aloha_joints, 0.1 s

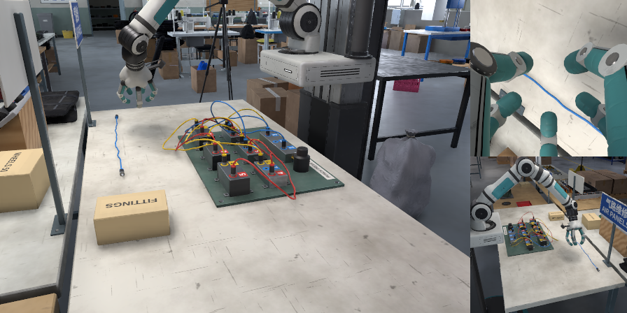R joints -1 44 94 -44 53 -23, 631 -129 121, -2 -55 -83, 58 67 -46, 56, tips 0 -36 147, 34 -11 146, 21 29 147, -21 29 146, -34 -11 146. Torso joints 728. Base. Camera 738 1217 437, -31 -87 -39, -94 34 0
[-0.017, 0.764, 1.636, -0.760, 0.933, -0.405, 0.35, 0.000, -0.036, 0.147, 0.034, -0.011, 0.146, 0.021, 0.029, 0.147, -0.021, 0.029, 0.146, -0.034, -0.011, 0.146, 0.728, 0.000, 0.000, 0.000]

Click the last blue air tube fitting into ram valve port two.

[0.047, 0.878, 1.499, -0.833, 0.937, -0.709, 0.36, 0.000, -0.036, 0.147, 0.034, -0.011, 0.146, 0.021, 0.029, 0.147, -0.022, 0.030, 0.146, -0.034, -0.011, 0.146, 0.728, 0.000, 0.000, 0.000]
